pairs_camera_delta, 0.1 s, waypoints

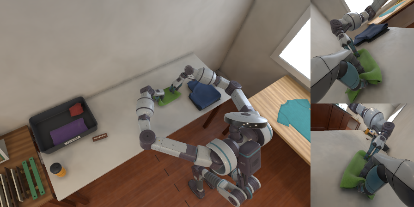R 184 -122 1913, -21 60 77, -80 35 -49, 19, tips 21 34 154, 30 72 155, 6 74 154. L 44 -43 1847, 5 47 88, -83 51 -23, 14, tips 21 -37 154, 30 -70 156, 6 -71 155. Base. Camera 1546, 8 -54 -84

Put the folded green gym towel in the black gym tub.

R: position x=-1 y=+2 z=+4 rotation rx=-0.1 ry=+0.2 rz=-0.1 grip=-16 thumb thumb_x=+1 thumb_y=+3 thumb_z=-1 index index_x=+0 index_y=-6 index_z=+0 middle middle_x=+0 middle_y=+1 middle_z=+0 | L: position x=-1 y=+1 z=+3 rotation rx=-0.3 ry=-0.1 rz=+0.0 grip=-14 thumb thumb_x=+0 thumb_y=-8 thumb_z=-1 index index_x=+0 index_y=+7 index_z=-1 middle middle_x=+0 middle_y=+4 middle_z=-1 | base forward=+0 left=+0 turn_left=+0.0
